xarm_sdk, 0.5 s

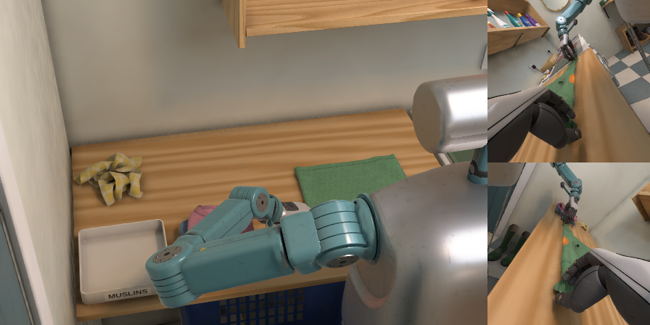R 378 -205 32, 7 15 -99, 37 91 16, 26, tips 15 25 124, 21 66 126, 4 68 126. L 379 195 33, 6 -14 -99, -37 91 -16, 23, tips 15 -29 124, 22 -65 125, 4 -69 126. Base. Camera -731 571 1234, 75 -16 -64, -20 -98 1
right.set_servo_cartesian([378.5, -205.4, 32.3, 170.6, 0.2, 157.8])
right.set_gripper_position(233)
right.move_thumb(15.3, 25.5, 124.4)
right.move_index(21.2, 65.8, 125.9)
right.move_middle(3.9, 67.7, 125.5)
left.set_servo_cartesian([379.4, 195.2, 33.3, -171.0, 0.1, -157.8])
left.set_gripper_position(201)
left.move_thumb(15.4, -29.3, 124.1)
left.move_index(21.6, -65.0, 125.3)
left.move_middle(3.6, -69.0, 125.8)
base.move(0.0, 0.0, 0.0)

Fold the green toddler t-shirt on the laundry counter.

right.set_servo_cartesian([377.5, -212.4, 39.3, 172.3, 0.1, 157.6])
right.set_gripper_position(304)
right.move_thumb(15.3, 22.0, 124.4)
right.move_index(21.3, 72.7, 125.5)
right.move_middle(4.3, 71.9, 125.3)
left.set_servo_cartesian([378.2, 202.4, 41.0, -172.6, 0.0, -157.1])
left.set_gripper_position(299)
left.move_thumb(15.2, -22.2, 124.8)
left.move_index(21.0, -71.2, 125.6)
left.move_middle(3.8, -71.4, 124.9)
